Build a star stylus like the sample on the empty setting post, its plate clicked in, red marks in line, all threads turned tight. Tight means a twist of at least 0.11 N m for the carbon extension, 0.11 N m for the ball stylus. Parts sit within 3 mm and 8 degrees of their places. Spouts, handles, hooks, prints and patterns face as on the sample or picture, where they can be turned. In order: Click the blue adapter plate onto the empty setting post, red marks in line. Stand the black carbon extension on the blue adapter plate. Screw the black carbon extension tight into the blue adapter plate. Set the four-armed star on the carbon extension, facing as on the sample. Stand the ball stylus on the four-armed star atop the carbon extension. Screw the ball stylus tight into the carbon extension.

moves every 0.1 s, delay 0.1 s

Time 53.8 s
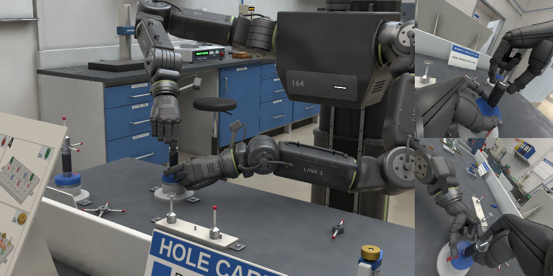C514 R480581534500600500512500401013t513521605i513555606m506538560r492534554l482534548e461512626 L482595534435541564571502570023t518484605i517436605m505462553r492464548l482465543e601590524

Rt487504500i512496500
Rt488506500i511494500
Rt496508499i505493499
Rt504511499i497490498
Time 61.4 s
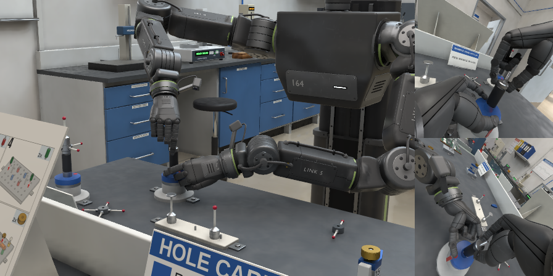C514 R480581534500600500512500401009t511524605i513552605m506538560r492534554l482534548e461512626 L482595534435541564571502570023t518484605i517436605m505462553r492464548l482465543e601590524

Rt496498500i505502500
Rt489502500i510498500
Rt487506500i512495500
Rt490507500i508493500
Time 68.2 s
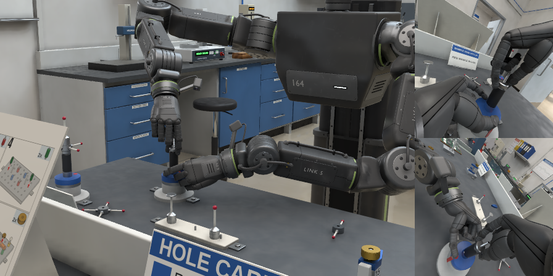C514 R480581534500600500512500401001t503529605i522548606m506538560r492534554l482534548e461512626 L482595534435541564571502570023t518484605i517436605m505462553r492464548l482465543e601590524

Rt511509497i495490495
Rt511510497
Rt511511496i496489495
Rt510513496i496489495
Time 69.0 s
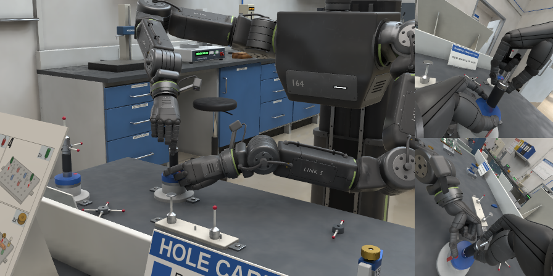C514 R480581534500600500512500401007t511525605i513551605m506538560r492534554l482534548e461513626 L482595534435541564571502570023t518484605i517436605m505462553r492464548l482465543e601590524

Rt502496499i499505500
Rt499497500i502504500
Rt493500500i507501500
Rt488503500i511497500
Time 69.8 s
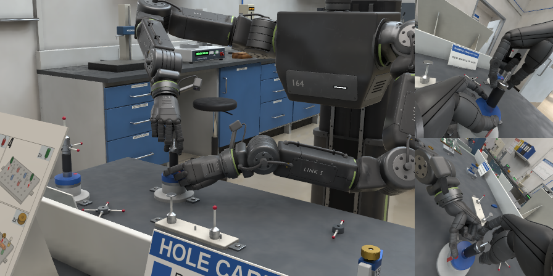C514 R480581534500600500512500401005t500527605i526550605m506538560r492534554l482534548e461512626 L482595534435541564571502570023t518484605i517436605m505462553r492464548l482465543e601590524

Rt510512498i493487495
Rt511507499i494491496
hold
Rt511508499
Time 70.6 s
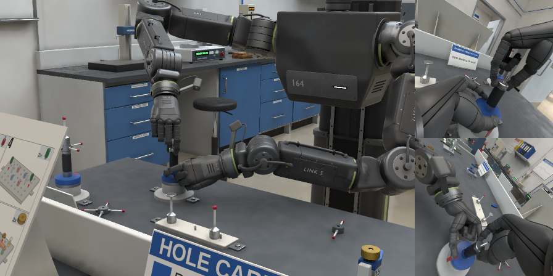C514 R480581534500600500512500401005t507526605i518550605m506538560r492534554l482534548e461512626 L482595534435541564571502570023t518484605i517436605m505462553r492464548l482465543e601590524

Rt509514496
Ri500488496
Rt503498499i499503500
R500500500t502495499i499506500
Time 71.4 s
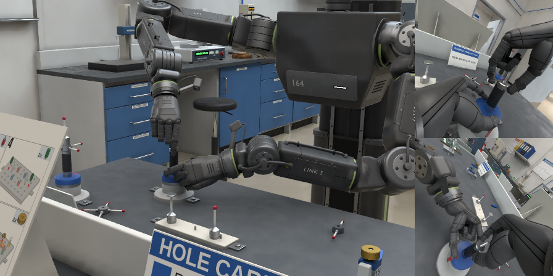C514 R480581534500600500512500401014t511520605i515556605m506538560r492534554l482534548e461512626 L482595534435541564571502570023t518484605i517436605m505462553r492464548l482465543e601590524

Rt491507500i509493500
Rt499509500i502492499
Rt506512499i495488497
Rt510513498i492487495
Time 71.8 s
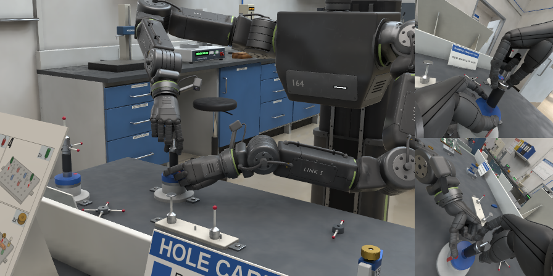C514 R480581534500600500512500401002t501528605i525548605m506538560r492534554l482534548e461512626 L482595534435541564571502570023t518484605i517436605m505462553r492464548l482465543e601590524

Rt511507499i494490496
Rt511507499
Ri496490496
Rt510509498i495490496
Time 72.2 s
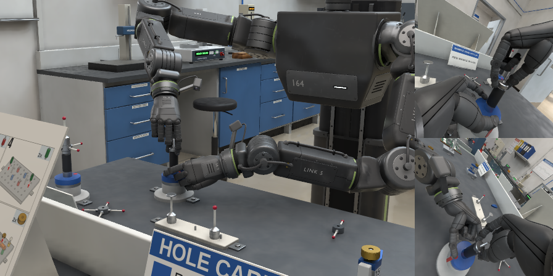C514 R480581534500600500512500401002t504528605i522548605m506538560r492534554l482534548e461512626 L482595534435541564571502570023t518484605i517436605m505462553r492464548l482465543e601590524

Rt511510497i495490495
Rt511511496i495489495
hold
Rt509514496
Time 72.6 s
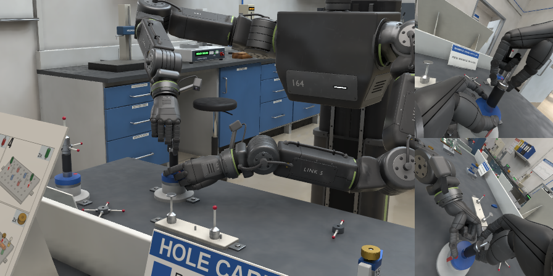C514 R480581534500600500512500401006t508525605i516550605m506538560r492534554l482534548e461512626 L482595534435541564571502570023t518484605i517436605m505462553r492464548l482465543e601590524

Ri500488496
Rt503499499i498502500
Rt503496499i498505500
Rt502496500i498505500
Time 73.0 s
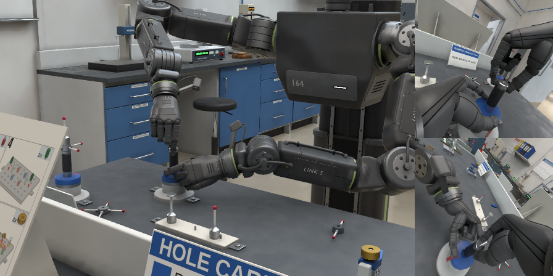C514 R480581534500600500512500401009t511524605i513552605m506538560r492534554l482534548e460513626 L482595534435541564571502570023t518484605i517436605m505462553r492464548l482465543e601590524

Rt498497500i502503500
Rt491500500i508500500
Rt487504500i512496500
Rt488507500i511494500
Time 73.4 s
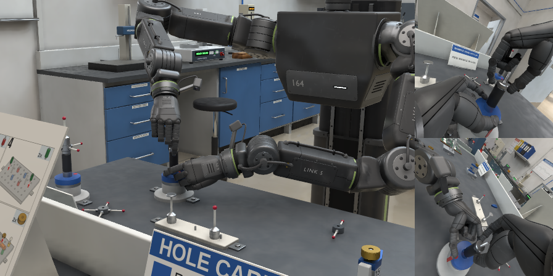C514 R480581534500600500512500401013t508521605i517555605m506538560r492534554l482534548e461512626 L482595534435541564571502570023t518484605i517436605m505462553r492464548l482465543e601590524

Rt496508500i505493499
Rt505511499i498490498
Rt510513498i493487496
Rt512508499
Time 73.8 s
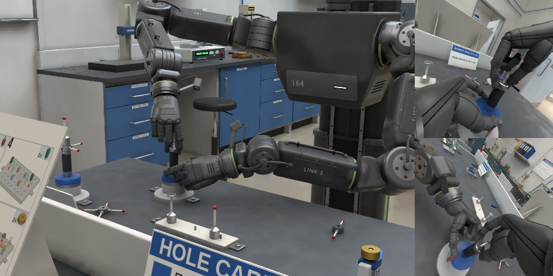C514 R480581534500600500512500401000t502530605i524548605m506538560r492534554l482534548e461512626 L482595534435541564571502570023t518484605i517436605m505462553r492464548l482465543e601590524

hold
Ri495490496
Rt510508498
Rt511509497i495490495
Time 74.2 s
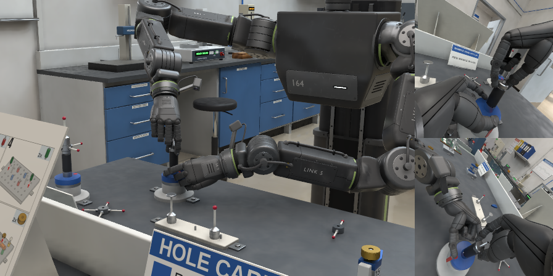C514 R480581534500600500512500401002t504528605i521549606m506538560r492534554l482534548e461512626 L482595534435541564571502570023t518484605i517436605m505462553r492464548l482465543e601590524

Rt511510496
Rt511511496i496489495
hold
Rt510513496
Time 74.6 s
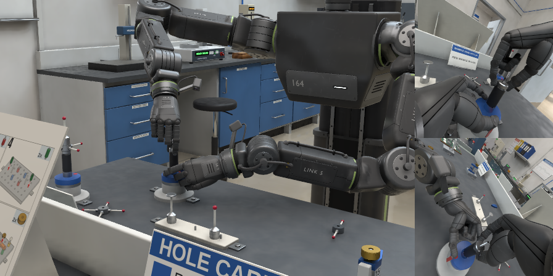C514 R480581534500600500512500401006t508526605i517550605m506538560r492534554l482534548e461513626 L482595534435541564571502570023t518484605i517436605m505462553r492464548l482465543e601590524

Rt505499500i497501500
Rt504497500i497504500
Rt504495500i498505500
Rt500497500i500504500
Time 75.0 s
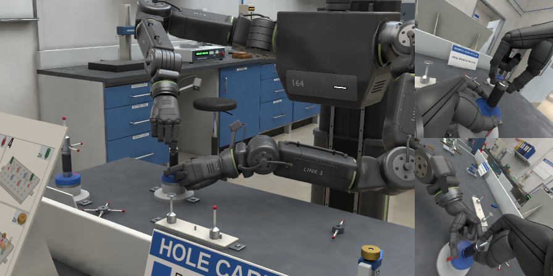C514 R480581534500600500512500401010t512523605i513553605m506538560r492534554l482534548e460513626 L482595534435541564571502570023t518484605i517436605m505462553r492464548l482465543e601590524

Rt494499500i506502500
Rt488503500i510498500
Rt487506500i512494500
Rt492508500i507493500
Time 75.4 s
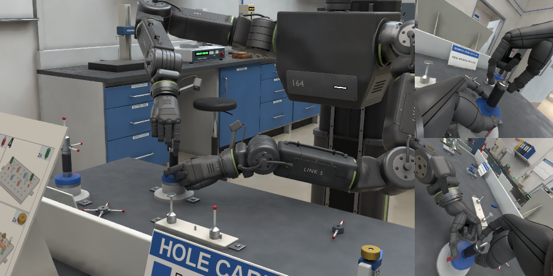C514 R480581534500600500512500401012t505522605i520555605m506538560r492534554l482534548e461512626 L482595534435541564571502570023t518484605i517436605m505462553r492464548l482465543e601590524

Rt501510500i501491499
Rt509513499i495488497
Rt511513498i493487495
Rt511507499i494490496
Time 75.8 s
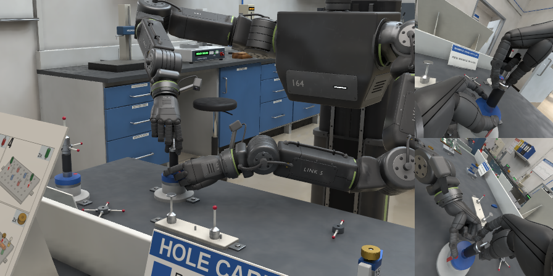C514 R480581534500600500512500401000t502530605i524547605m506538560r492534554l482534548e461512626 L482595534435541564571502570023t518484605i517436605m505462553r492464548l482465543e601590524

hold
Rt511506499
Rt510507498i495490496
Rt510508497i495490495
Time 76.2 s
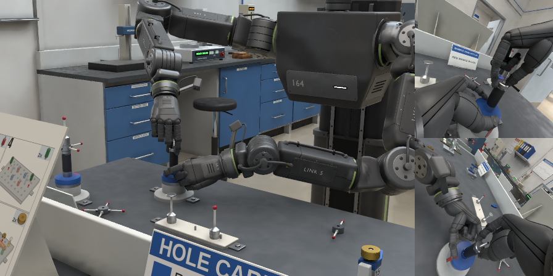C514 R480581534500600500512500401000t505530605i521548606m506538560r492534554l482534548e461512626 L482595534435541564571502570023t518484605i517436605m505462553r492464548l482465543e601590524

Rt510509496i495489495
Rt510510496
Rt510512496
Ri500488496
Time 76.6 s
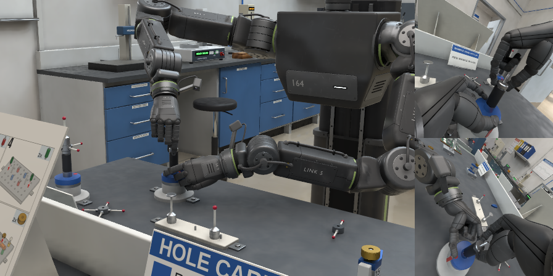C514 R480581534500600500512500401006t509526605i515550605m506538560r492534554l482534548e461513626 L482595534435541564571502570023t518484605i517436605m505462553r492464548l482465543e601590524

Rt504498500i498503500
Rt504495500i498506500
Rt502495500
Rt497497500i503503500
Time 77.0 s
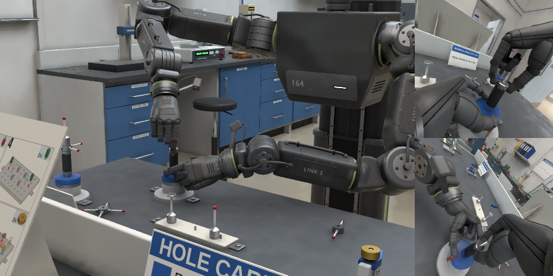C514 R480581534500600500512500401011t512522605i513554605m506538560r492534554l482534548e461513626 L482595534435541564571502570023t518484605i517436605m505462553r492464548l482465543e601590524

Rt490501500i509499500
Rt487505500i512495500
Rt490507500i510493500
Rt497509500i503492499
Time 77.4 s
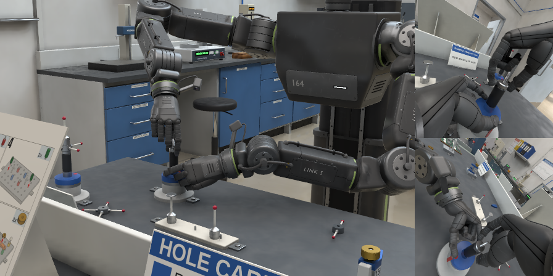C514 R480581534500600500512500401010t502523605i523553606m506538560r492534554l482534548e461512626 L482595534435541564571502570023t518484605i517436605m505462553r492464548l482465543e601590524

Rt506512499i497489497
Rt511513498i493487496
Rt512508499i494490497
hold
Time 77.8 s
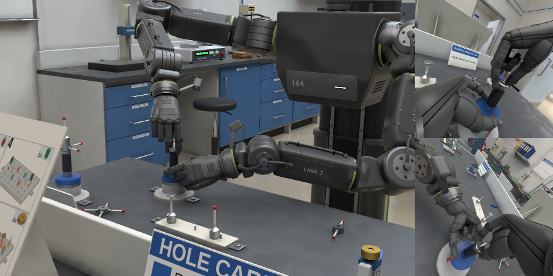C514 R480581534500600500512500401000t502531605i523547605m506538560r492534554l482534548e461512626 L482595534435541564571502570023t518484605i517436605m505462553r492464548l482465543e601590524

Rt511506499i495490496
Rt510507498i495490495
Rt510507497
Ri496489495
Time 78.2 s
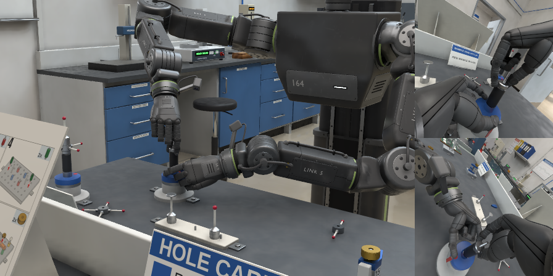C514 R480581534500600500512500401001t506530605i520549606m506538560r492534554l482534548e461512626 L482595534435541564571502570023t518484605i517436605m505462553r492464548l482465543e601590524

Rt510510496i496489495
hold
Rt510512496
Rt505498500i499501500
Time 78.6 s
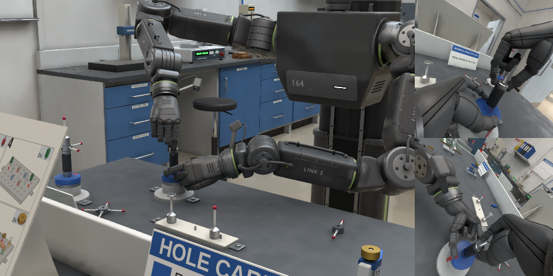C514 R480581534500600500512500401005t509526605i514551605m506538560r492534554l482534548e461512626 L482595534435541564571502570023t518484605i517436605m505462553r492464548l482465543e601590524

Rt504495500i499504500
Rt503495500i499505500
Rt499497500i502504500
Rt492500500i507501500
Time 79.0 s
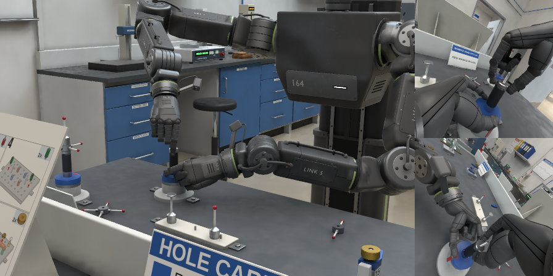C514 R480581534500600500512500401013t513521605i513555605m506538560r492534554l482534548e460512626 L482595534435541564571502570023t518484605i517436605m505462553r492464548l482465543e601590524

Rt487503500i511497500
Rt488506500i512494500
Rt494508500i506493500
Rt503510499i499490498
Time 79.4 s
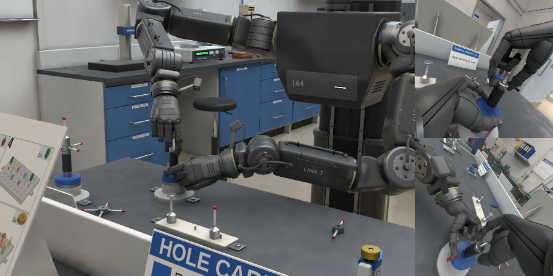C514 R480581534500600500512500401009t500524605i525552606m506538560r492534554l482534548e461512626 L482595534435541564571502570023t518484605i517436605m505462553r492464548l482465543e601590524

Rt509513499i493487496
Rt511512498i493487495
Rt511507500i495490497
Rt511507499i495491496
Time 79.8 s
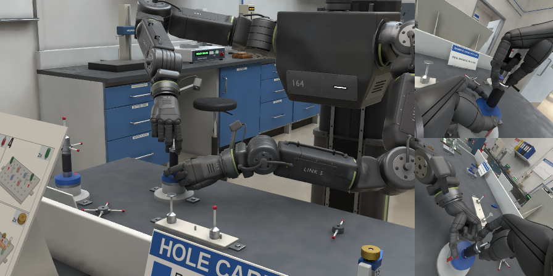C514 R480581534500600500512500401000t502530605i523547605m506538560r492534554l482534548e461512626 L482595534435541564571502570023t518484605i517436605m505462553r492464548l482465543e601590524

Rt511507498
Rt511509497i494490495
hold
Rt511511496i496489495
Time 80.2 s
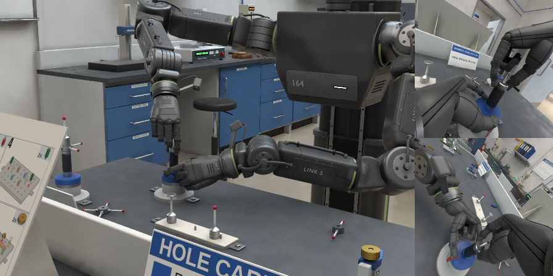C514 R480581534500600500512500401004t506527605i519550606m506538560r492534554l482534548e461512626 L482595534435541564571502570023t518484605i517436605m505462553r492464548l482465543e601590524

Rt510513496i497488495
hold
Rt508514496i499488496
Rt503498500i498503500
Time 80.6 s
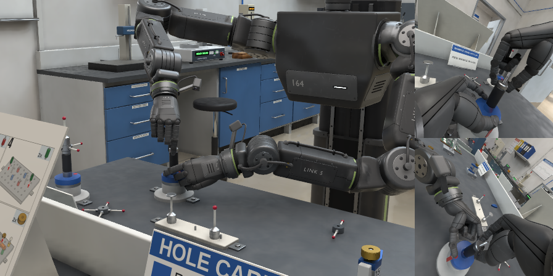C514 R480581534500600500512500401007t511525605i514551605m506538560r492534554l482534548e461513626 L482595534435541564571502570023t518484605i517436605m505462553r492464548l482465543e601590524

Rt503495500i499506500
Rt501495500
Rt496498500i505503500
Rt489502500i510498500
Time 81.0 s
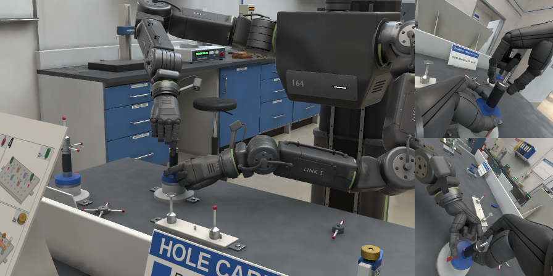C514 R480581534500600500512500401014t513521605i513556605m506538560r492534554l482534548e461512626 L482595534435541564571502570023t518484605i517436605m505462553r492464548l482465543e601590524

Rt487506500i512494500
Rt491507500i509493500
Rt499509499i501492499
Rt507512499i495489497
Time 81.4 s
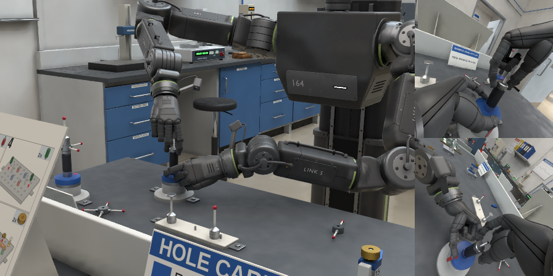C514 R480581534500600500512500401006t500525605i526550605m506538560r492534554l482534548e461512626 L482595534435541564571502570023t518484605i517436605m505462553r492464548l482465543e601590524

Rt511513498i493487496
Rt511507499i494490497
Rt511507499
Ri495490496
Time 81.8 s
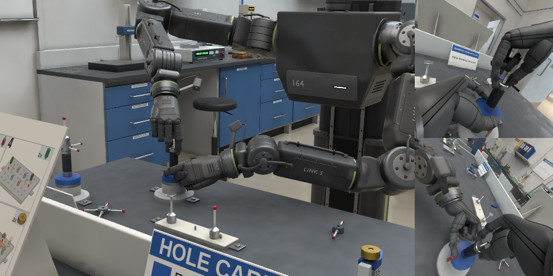C514 R480581534500600500512500401001t503529605i522548606m506538560r492534554l482534548e461512626 L482595534435541564571502570023t518484605i517436605m505462553r492464548l482465543e601590524

Rt511509497
Ri496489495
Rt511511496i496489495
Rt510512496i495488495
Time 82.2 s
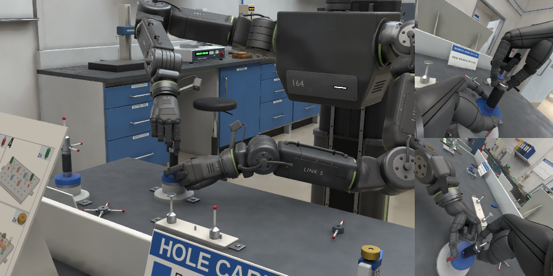C514 R480581534500600500512500401005t506526605i519550606m506538560r492534554l482534548e461512626 L482595534435541564571502570023t518484605i517436605m505462553r492464548l482465543e601590524

Rt510513496
hold
Rt503499500i499502500
Rt502496500i499505500
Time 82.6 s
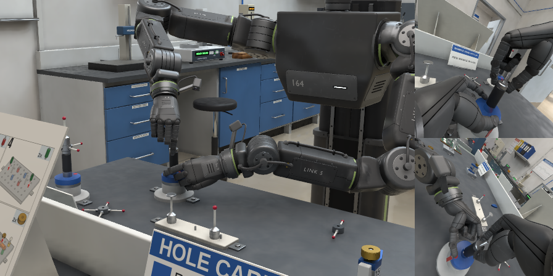C514 R480581534500600500512500401007t512524605i513550605m506538560r492534554l482534548e460513626 L482595534435541564571502570023t518484605i517436605m505462553r492464548l482465543e601590524

Ri499506500
R500501500t498497500i503504500
Rt491500500i508500500
Rt487504500i512496500
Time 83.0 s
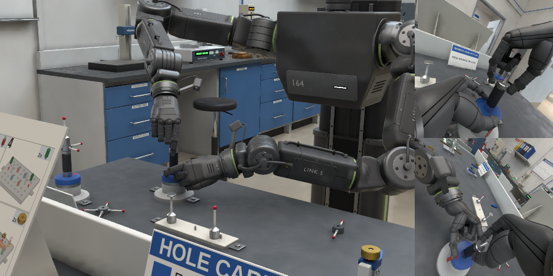C514 R480581534500600500512500401014t512521605i514556606m506538560r492534554l482534548e461513626 L482595534435541564571502570023t518484605i517436605m505462553r492464548l482465543e601590524

Rt488507500i511494500
Rt496509499i505492499
Rt504511499i497490498
Rt510513498i493487496
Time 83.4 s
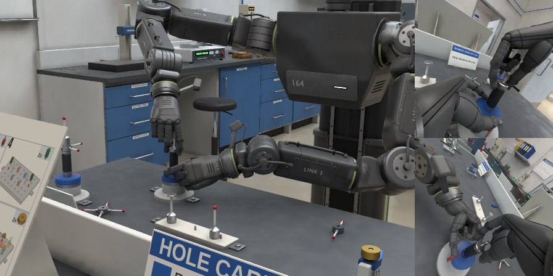C514 R480581534500600500512500401003t500528605i526549605m506538560r492534554l482534548e460513626 L482595534435541564571502570023t518484605i517436605m505462553r492464548l482465543e601590524

Rt512508499
hold
Ri495490496
Rt510508498
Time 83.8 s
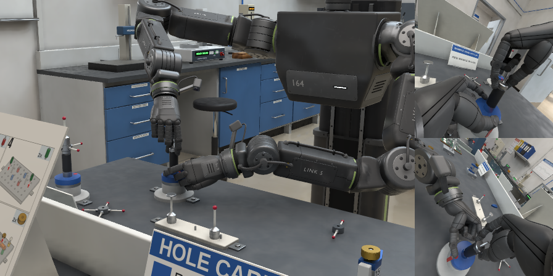C514 R480581534500600500512500401001t504529605i523548606m506538560r492534554l482534548e460513626 L482595534435541564571502570023t518484605i517436605m505462553r492464548l482465543e601590524

Rt511509497i494490495
hold
Rt511511496i495489495
Rt510513496
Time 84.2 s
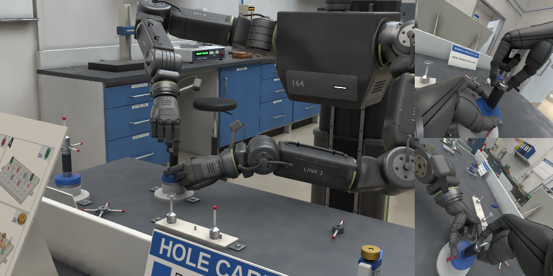C514 R480581534500600500512500401005t507526605i518550605m506538560r492534554l482534548e460513626 L482595534435541564571502570023t518484605i517436605m505462553r492464548l482465543e601590524

hold
Rt504500500i498501500
Rt503497500i498504500
Rt503495500i498505500
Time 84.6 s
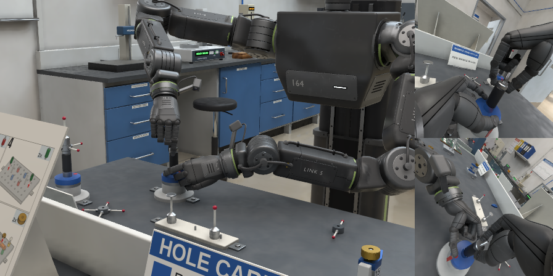C514 R480582534500600500512500401008t511524605i513552605m506538560r492534554l482534548e460513626 L482595534435541564571502570023t518484605i517436605m505462553r492464548l482465543e601590524

Rt501496500i501504500
Rt494499500i506502500
Rt489503500i511498500
Rt487506500i512494500
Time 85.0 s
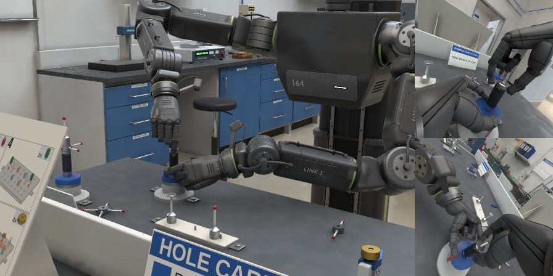C514 R480581534500600500512500401014t510520605i516556605m506538560r492534554l482534548e460513626 L482595534435541564571502570023t518484605i517436605m505462553r492464548l482465543e601590524

Rt492508500i507493500
Rt501510499i500491498
Rt508513499i494488497
Rt511513498i493487496
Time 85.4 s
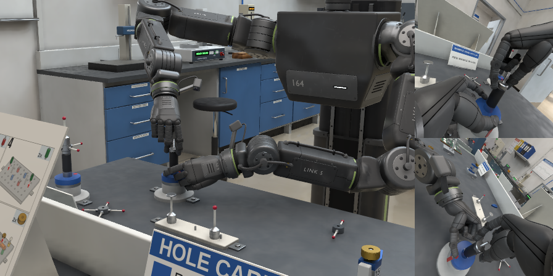C514 R480581534500600500512500401001t501529605i525548605m506538560r492534554l482534548e460513626 L482595534435541564571502570023t518484605i517436605m505462553r492464548l482465543e601590524

Rt511507499i495490497
Ri495490496
Rt511507498
Ri495490495
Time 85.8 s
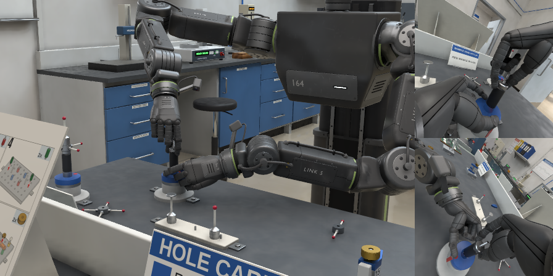C514 R480581534500600500512500401002t504529605i522548606m506538560r492534554l482534548e460513626 L482595534435541564571502570023t518484605i517436605m505462553r492464548l482465543e601590524

Rt511510497i495489495
Ri495489495
Rt511512496
hold
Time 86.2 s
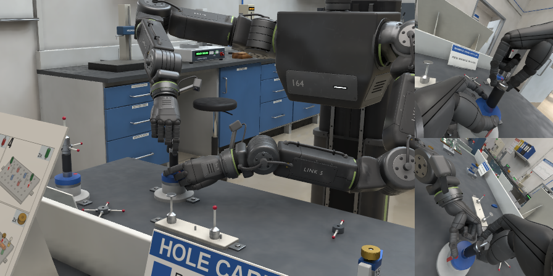C514 R480581534500600500512500401006t507526605i516550606m506538560r492534554l482534548e460513626 L482595534435541564571502570023t518484605i517436605m505462553r492464548l482465543e601590524

hold
Rt505498500i498502500
Rt504495500i498505500
hold
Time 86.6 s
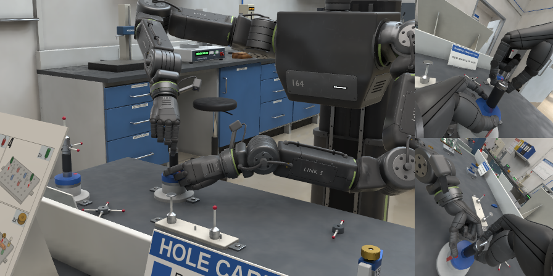C514 R480582534500600500512500401009t510524605i514552606m506538560r492534554l482534548e460513626 L482595534435541564571502570023t518484605i517436605m505462553r492464548l482465543e601590524

Rt497498500i503503500
Rt491501500i509499500
Rt487505500i512496500
Rt490507500i510494500
